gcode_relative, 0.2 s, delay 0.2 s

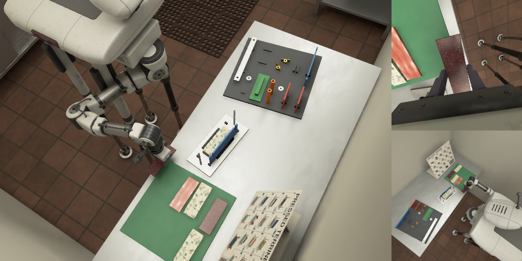R 454 -298 78, 0 -2 -100, -100 8 -1, 45. Base. Camera 964 -615 1416, -30 33 -89, 85 53 -9

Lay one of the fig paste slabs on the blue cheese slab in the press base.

G91 G1 X13.8 Y41.7 Z1.6 A0.0 B-0.1 C-0.7 S44.1
